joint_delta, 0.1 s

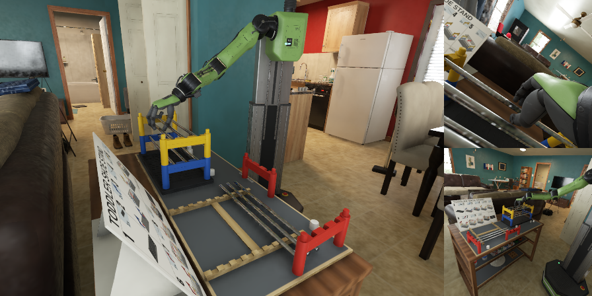R joints 17 46 57 -52 63, 485 -677 197, 9 -22 -97, 36 -90 24, 26, tips 15 26 124, 23 68 126, 6 67 125, -10 40 66. Torso joints 846. Base. Camera 1412 -575 441, -93 15 -34, 15 99 3

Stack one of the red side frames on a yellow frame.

R499502505495501499t500500500i499500500m499501500r500500500 B500500500
